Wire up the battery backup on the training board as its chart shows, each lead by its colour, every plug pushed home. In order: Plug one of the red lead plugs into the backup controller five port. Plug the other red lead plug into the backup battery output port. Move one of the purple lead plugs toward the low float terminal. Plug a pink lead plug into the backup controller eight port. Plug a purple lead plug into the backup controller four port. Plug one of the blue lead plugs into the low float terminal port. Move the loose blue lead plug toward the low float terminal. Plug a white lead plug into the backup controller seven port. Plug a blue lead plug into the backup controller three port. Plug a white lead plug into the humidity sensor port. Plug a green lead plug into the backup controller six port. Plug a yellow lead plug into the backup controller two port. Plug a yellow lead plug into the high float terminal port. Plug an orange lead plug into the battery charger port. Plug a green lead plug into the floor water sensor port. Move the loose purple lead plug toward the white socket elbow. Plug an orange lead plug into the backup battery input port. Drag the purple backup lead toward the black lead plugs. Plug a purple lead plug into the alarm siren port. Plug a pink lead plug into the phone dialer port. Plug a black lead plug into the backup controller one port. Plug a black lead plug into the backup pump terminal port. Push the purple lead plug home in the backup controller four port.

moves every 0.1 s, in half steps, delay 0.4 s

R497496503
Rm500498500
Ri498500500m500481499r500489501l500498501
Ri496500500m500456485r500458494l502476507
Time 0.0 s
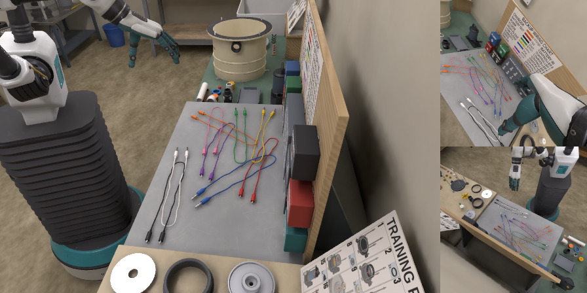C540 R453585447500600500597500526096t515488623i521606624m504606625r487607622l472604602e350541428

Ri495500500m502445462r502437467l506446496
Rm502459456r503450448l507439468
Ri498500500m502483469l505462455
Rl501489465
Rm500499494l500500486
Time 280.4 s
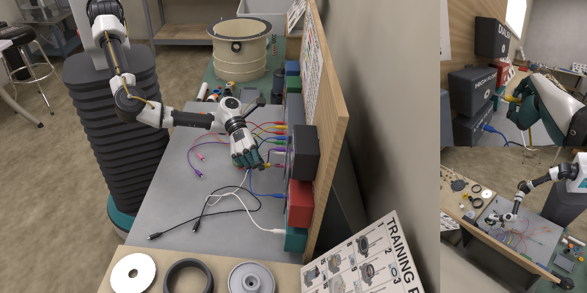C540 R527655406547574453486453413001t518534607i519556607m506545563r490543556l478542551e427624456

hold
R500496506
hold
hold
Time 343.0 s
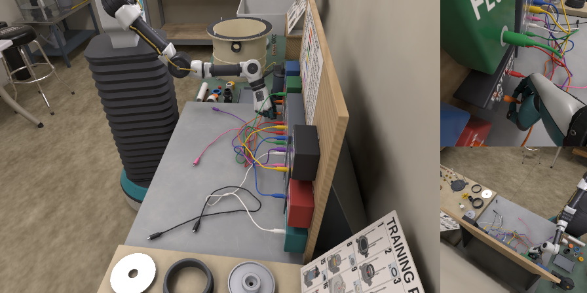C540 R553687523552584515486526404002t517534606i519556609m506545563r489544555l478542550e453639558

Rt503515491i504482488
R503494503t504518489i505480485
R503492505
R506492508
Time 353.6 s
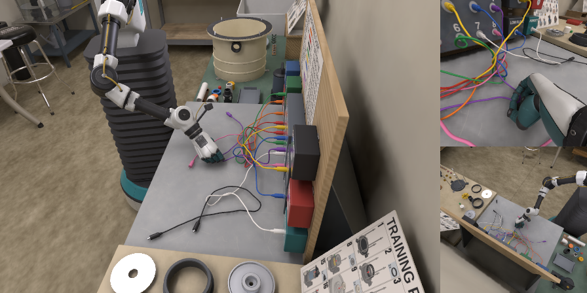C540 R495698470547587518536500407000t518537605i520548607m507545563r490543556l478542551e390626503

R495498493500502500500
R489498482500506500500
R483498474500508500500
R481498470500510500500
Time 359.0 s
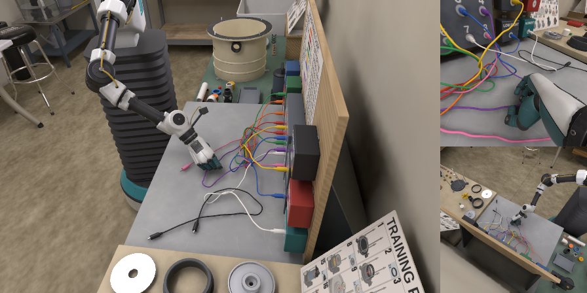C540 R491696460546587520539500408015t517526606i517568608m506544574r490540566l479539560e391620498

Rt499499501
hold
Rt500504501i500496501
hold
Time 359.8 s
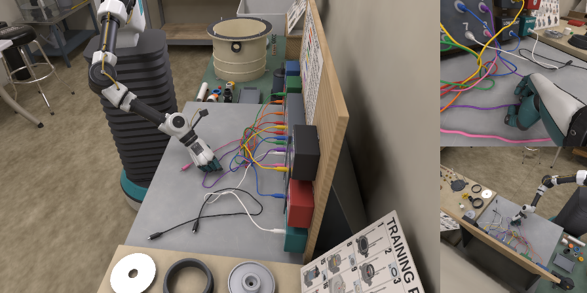C540 R491698460546587519539500408014t518526606i517568607m506544574r490540566l479539560e391622500

Ri500496501
Rt499497501i500496501
Ri500496501
Ri500496501
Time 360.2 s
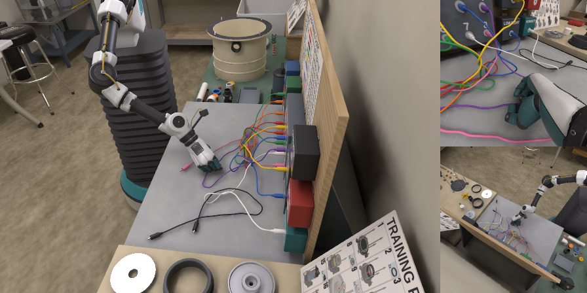C540 R492698460546587520539500408008t518530606i518563607m506543574r490540566l479539560e391622500

Ri500496501
Ri500496501
Ri500495501
hold
Ri500495500
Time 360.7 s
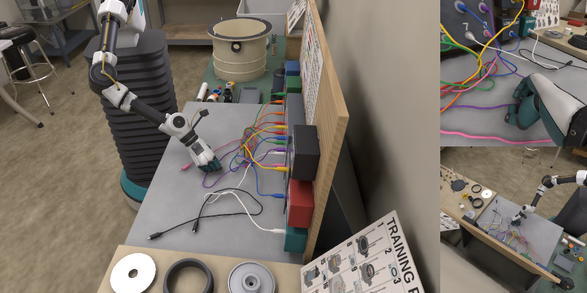C540 R492698460546587519539500408007t518528606i518558607m506543574r490540566l479539560e391622500

Ri501496499
Ri501496499
Rt499503499i500497498l500500499
Rt500511497i502491494m500500497r500500497l501501498
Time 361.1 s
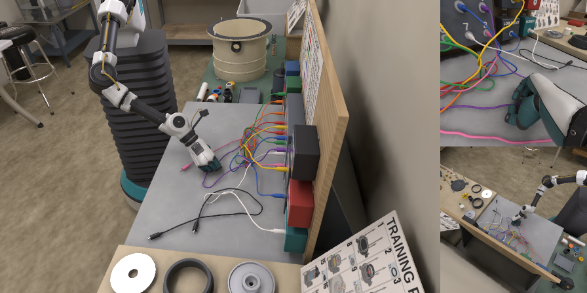C540 R492698460546587519539500408005t518528606i519553608m506543574r490540566l479539560e391622500

Rt501519493i503486489l501500497
Rt502520491i504485488m500500497r500500497l501500497
Rt501519490i503485488m500500497r500500497l501500497
Ri504485488m500500497r500500497
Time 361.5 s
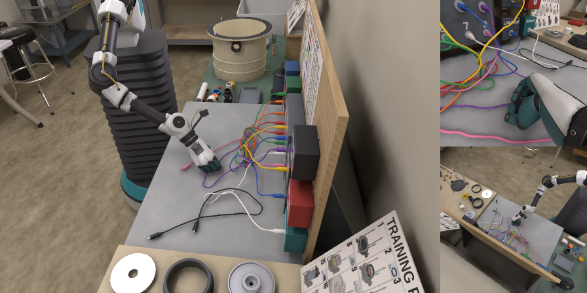C540 R492698460546587520539500408001t519530605i520548606m506543574r490541566l479539559e391622500

Rt502518489m500500497r500500497l500500498
Rm500500497r500500497l500500498
Rt502519489m500500497l500500498
Rm500500497r500501497l500501498
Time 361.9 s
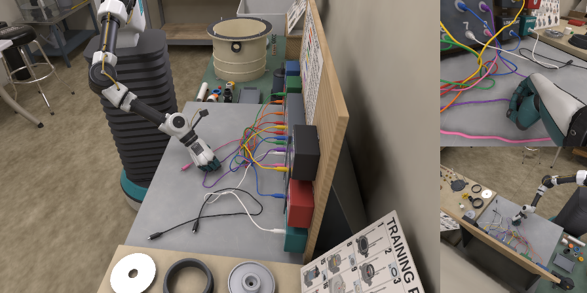C540 R491698460546587520539500408000t519536605i520546605m506544570r490541562l479539556e391623500

R494504495499504502500m500500497
R486504488499508502500l500501499
R477504477499512502500i504485486m500501498r499501499l500501499
R470504471500516500500
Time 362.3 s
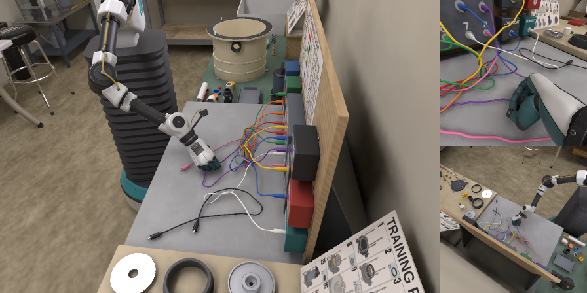C540 R491698460546587520539500408000t519536605i520546606m506544566r491540559l479539553e391623500

R465504464500518500500m500501499r499501499l500501499
R462502464500520500500r500501499
R459502462499522502500
R459502459499524502500
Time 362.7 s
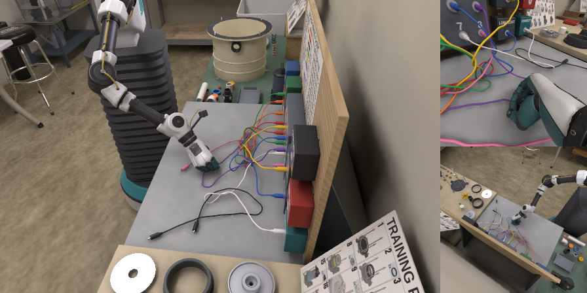C540 R489698457547587516533500406000t519536605i520546606m506545563r490542557l478541551e390621499

R457502455499524502500
R456502456500526500500
R455502455500524500500
R450502454500522500500
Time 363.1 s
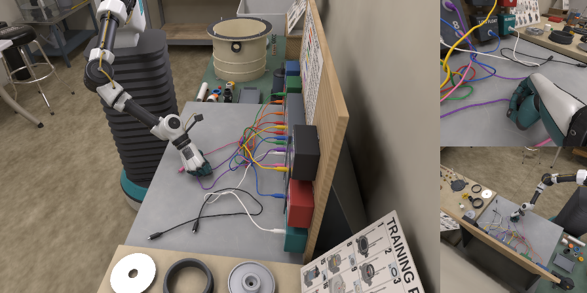C540 R483698450549587510521500402000t519536605i520546606m506545563r490543556l478542551e389619498

R446502452499522502500
R447502454499522502500
R449502455499520502500
R449502455500518500500
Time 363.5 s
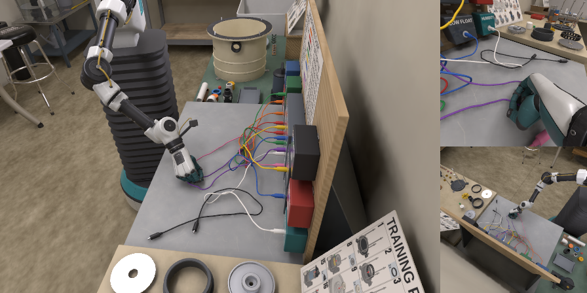C540 R476698441550586503506500400000t519536605i520546606m506545563r490543556l478542551e388616497

R449502458500518500500
R452502461500518500500
R454502462499518502500
R454502465499516502500
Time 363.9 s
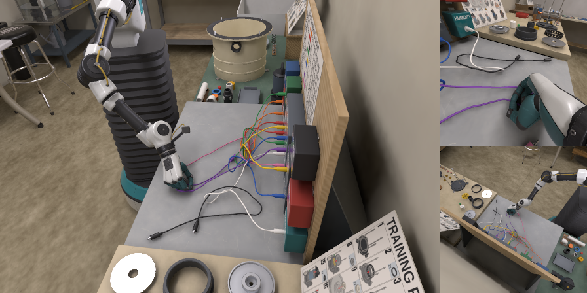C540 R467698432550587496492499400000t519536605i520546606m506545563r490543556l478542551e387613495

R455502469500516500500
R454502470502516501500
R457502476502514501500i504485486
R462504483
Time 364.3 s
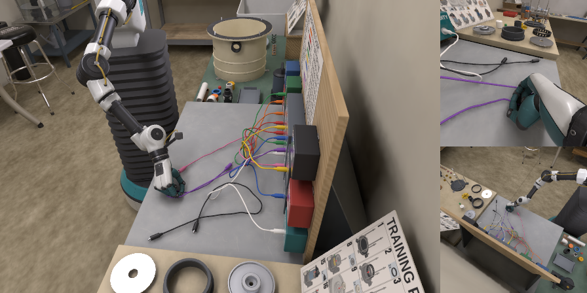C540 R460698424549586491483499402000t519536605i520546606m506545562r490543556l478542551e387612495

hold
hold
hold
hold
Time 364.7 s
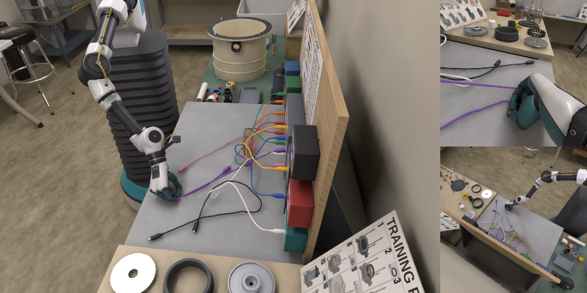C540 R457698420548587488478499402000t519536605i520545606m506544561r490543556l478542551e388612495

hold
hold
hold
hold
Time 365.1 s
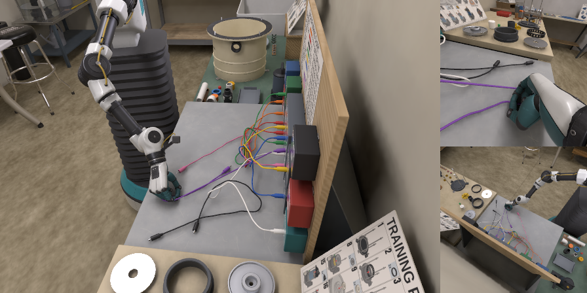C540 R457698420548587488478499402000t519536605i520545606m506544561r489543556l478542551e388612495

hold
hold
hold
hold
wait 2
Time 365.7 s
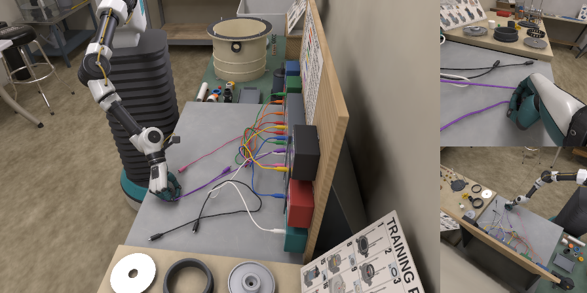C540 R457698420548587488478499402000t519536605i520545606m506544561r489543556l478542551e388612495

hold
hold
R468504494
hold
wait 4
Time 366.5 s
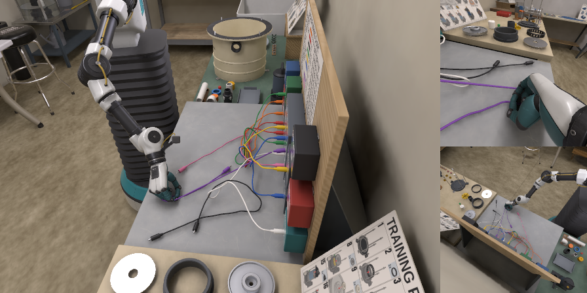C540 R457698420548587488478499402000t519536605i520545606m506544561r489543556l478542551e388612495

hold
hold
Rt502519488
hold
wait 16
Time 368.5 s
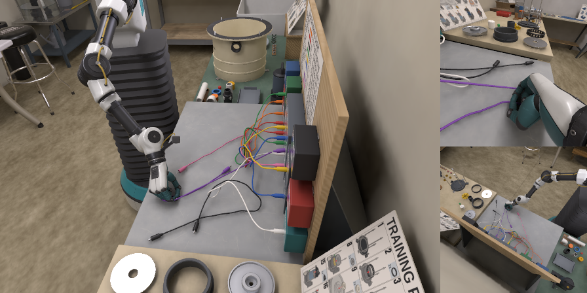C540 R457698420548587488478499403000t519536605i520545606m506544561r489543556l478542551e388612495

hold
hold
hold
hold
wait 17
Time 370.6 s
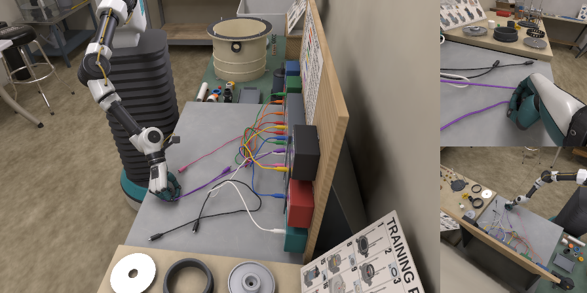C540 R457698420548587488478499403000t519536605i520545607m506544561r489543556l478542551e387612495

hold
R486504498501504498500t502518489i504486486
R506502502501500498500t500510494i501496493m500501503r500500502l500499501
R520502507501500498500t499497500i498514500m500499509r501498507l501499503
R533500511501500498500t498488500i497521501m500499508r501498505l501498507
R546494514501498498500t498485503i496525502m500500510r501499504
R555490516501498498500t499487503i496524502m500501507r500500503
R558484519501496498500t499490502i497519502m500500503r500500504l500500502
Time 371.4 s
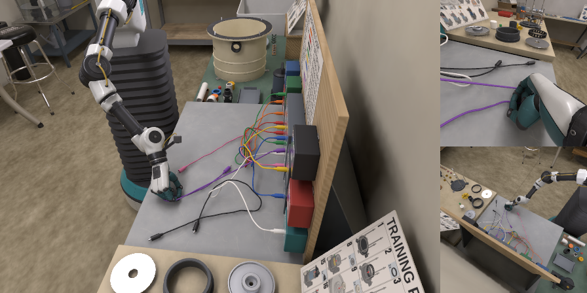C540 R459698420548587489479499402000t519537605i520547606m506544562r489542557l478541551e388613495

R555478519t500497500i498513501m500500501r500500505l500500502
R549470519498496499500r500499504
R538468517498496499500t500502499i500495500r500499501
R519476512i501491501r500500499
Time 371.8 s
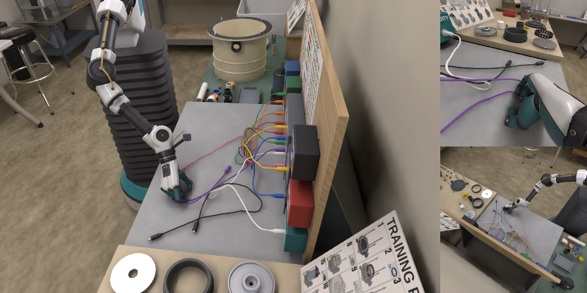C540 R468697423548587490481500402021t517522607i517573606m506544574r490541564l479539558e392618497

R508488507500498500500i501491501
hold
hold
hold
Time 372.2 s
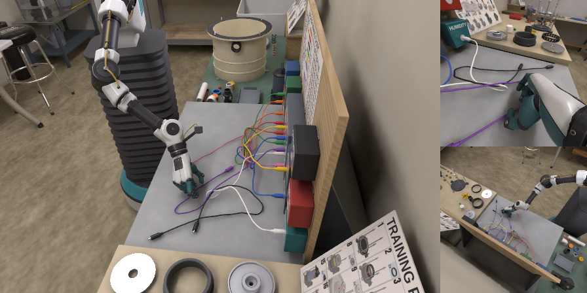C540 R477692426549587492484499401025t516521606i516579607m506543574r490540568l479539560e396618497

R497494503
hold
hold
R511478512495496503500t499490506i499510505
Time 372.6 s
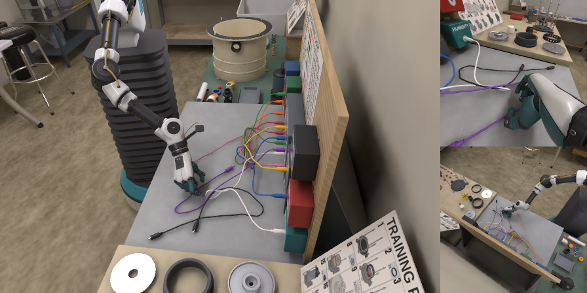C540 R478692426549587492485500401021t516521606i517572608m506543574r490540567l479539560e396618497

R524458527486494507500
R543430551481490507500i499508504
R554416572479490508500
R560414590482490508500
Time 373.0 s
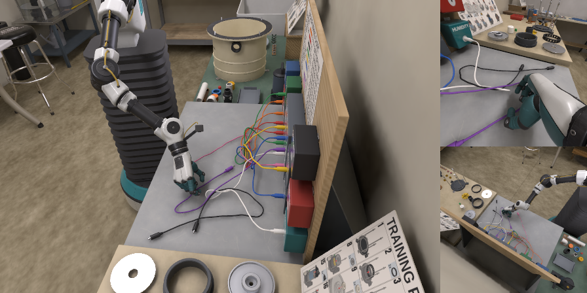C540 R478692426549587492485499401022t516521606i516573608m506543574r490540567l479539560e396617496

R559426605488490505500
R552444617495492503500
R543462623502492501500
R531482631508490499500
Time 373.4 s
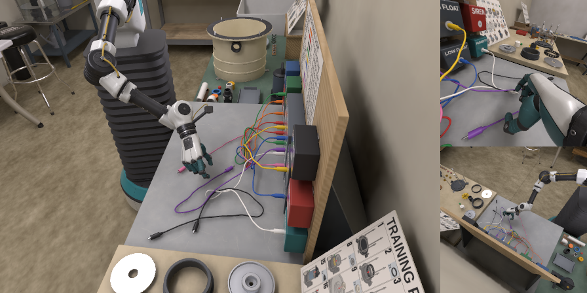C540 R487678437545588483491486401036t515511612i515583614m506543574r490540567l479539560e396608492

R517498635513488498500
R499514638517488496500
R487522633518488495500
R474528624518486495500
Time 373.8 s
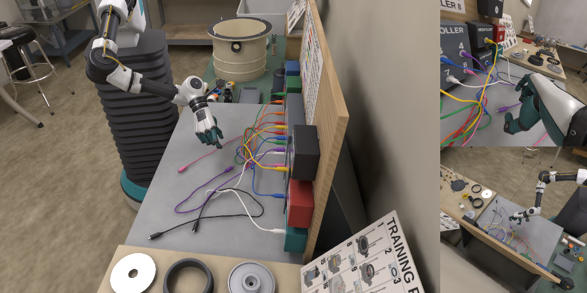C540 R496669461545588483497483402036t516511612i515583614m506543574r490540567l479539560e398606491

R467530607515486495500
R468526579512490495500
R476518551510492498500
R488508526
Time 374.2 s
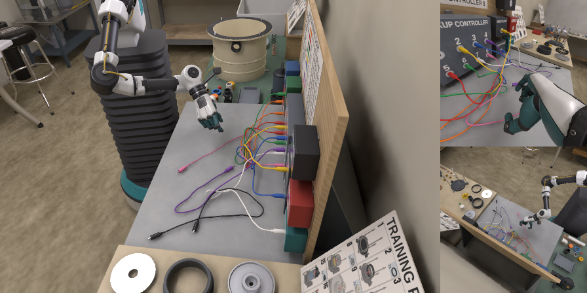C540 R495672488548588497505494400036t516511612i515583614m506543574r490540567l479539560e393622500

hold
hold
hold
hold
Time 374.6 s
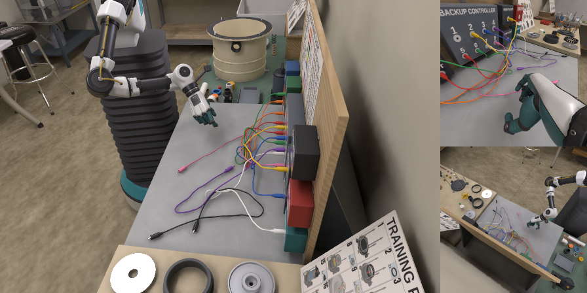C540 R489676503550586507512501401036t516511612i515583614m506543574r490540567l479539560e384630507

R503498503
hold
R505498504
R503498503
hold
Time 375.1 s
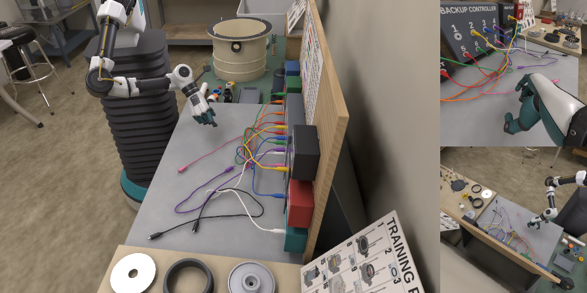C540 R489677503550586508513502401036t516511612i515583614m506543574r490540567l479539560e384630507

hold
hold
B499499501
B498496503
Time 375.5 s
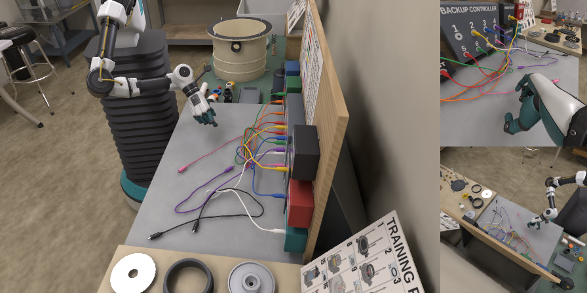C540 R490677504550586508512502401036t516511612i515583614m506543574r490540567l479539560e384631508

B496493505
B494490506
B492487508
B490484511
B489481513
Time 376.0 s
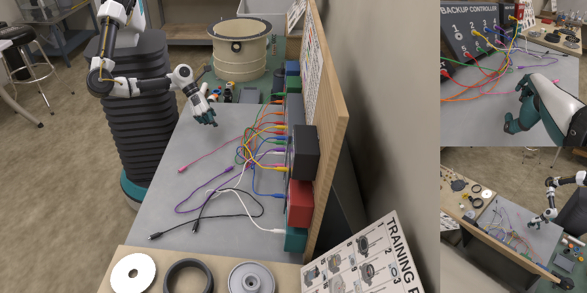C540 R490677503550586508513501401036t516511612i515583614m506543574r490540567l479539560e384631507

B487478514
B486476515
B484474518
B483471519
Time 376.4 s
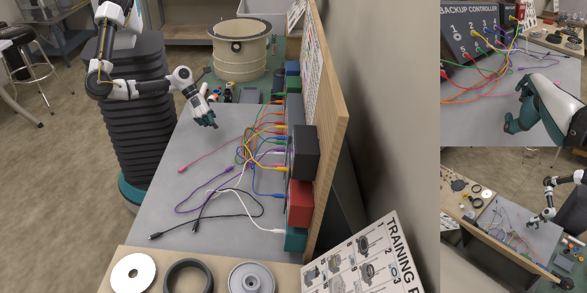C540 R490677500549587509515502401036t516511612i515583614m506543574r490540567l479539560e384631502

B482469520
B481466522
B480465523
B479463524
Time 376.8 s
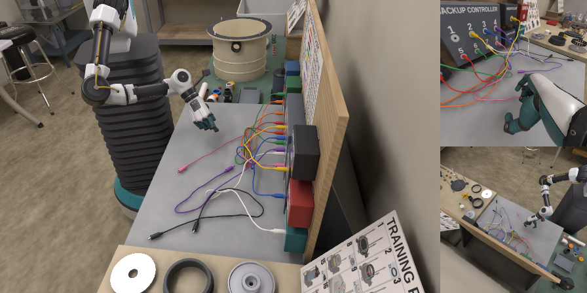C540 R490677495549586511519502402036t516511612i515583614m506543574r490540567l479539560e384631491

B478463525
B477461526
B476460527
B477459526
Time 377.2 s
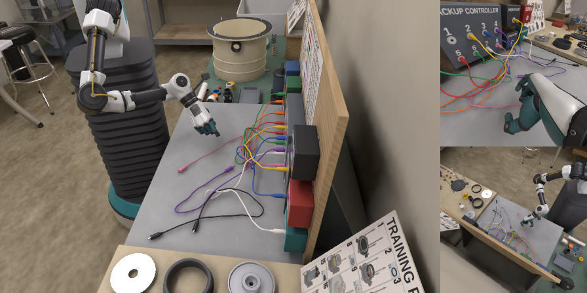C540 R491677487548586514525502403036t516511612i515583614m506543574r490540567l479539560e385631477

B477459527
B477459527
B476458528
B476459527
